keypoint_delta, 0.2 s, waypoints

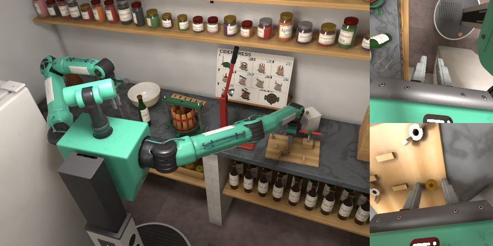R 444 1320 1249, 0 100 -1, 37 1 93, 41. L -437 941 1204, 2 100 -1, -45 0 -89, 21. Base. Camera 1341, -7 67 74, 99 11 0

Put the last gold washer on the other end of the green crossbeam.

R500500500515500537485500463 L500500500500500500500500500 B500500500
